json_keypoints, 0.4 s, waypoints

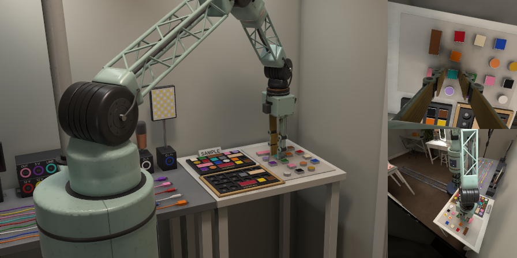R 823 521 35, 0 0 -100, 2 -100 0, 40. Base. Camera -183 -1168 795, 34 88 -32, 93 -37 -4
{"arm": {"points": [823.6, 521.6, 154.5, 822.6, 551.4, 34.5, 823.7, 491.5, 34.6]}, "base": [0.0, 0.0, 0.000]}

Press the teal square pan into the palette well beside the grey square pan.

{"arm": {"points": [823.3, 521.4, 154.5, 822.6, 540.3, 34.5, 823.4, 502.4, 34.5]}, "base": [0.0, -0.1, 0.000]}
